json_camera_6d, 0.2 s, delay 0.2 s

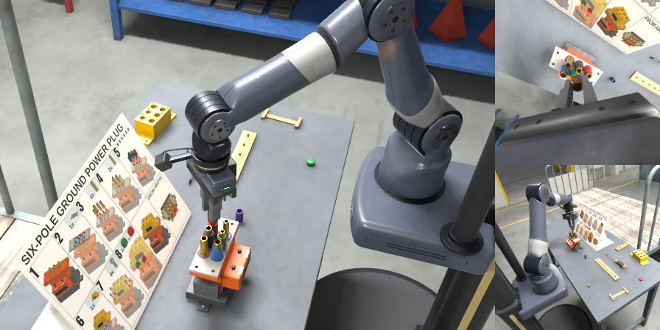R -69 84 1168, -4 73 68, -49 -60 63, 20. Base. Camera 1893, 4 -74 -68
{"arm": {"position": [-0.069, 0.084, 1.168], "rotation": [-0.871, 0.309, -0.381, -0.489, -0.604, 0.629], "gripper": 0.020}, "base": [0.000, 0.000, 0.000]}

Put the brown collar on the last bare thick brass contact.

{"arm": {"position": [-0.085, 0.113, 1.158], "rotation": [-0.871, 0.305, -0.386, -0.490, -0.601, 0.631], "gripper": 0.016}, "base": [0.000, 0.000, 0.000]}
